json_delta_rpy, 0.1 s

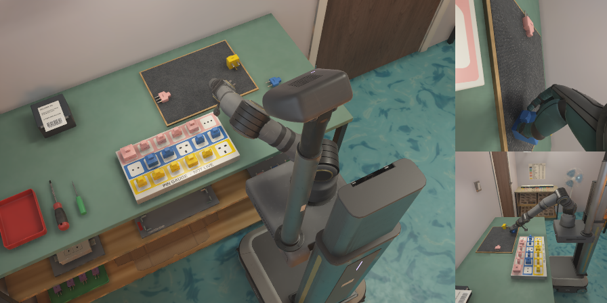R 561 80 37, 17 -51 -85, 95 31 0, 16, tips 13 19 104, 13 59 105, 5 36 62. Base. Camera -456 517 1415, 48 -21 -85, -44 -90 -3

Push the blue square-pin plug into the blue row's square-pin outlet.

{"arm": {"position": {"x": -0.2, "y": 0.7, "z": -0.6}, "grip": 0.16, "thumb": {"thumb_x": -0.1, "thumb_y": 2.9, "thumb_z": 0.0}, "index": {"index_x": 0.0, "index_y": -2.9, "index_z": 0.0}}}
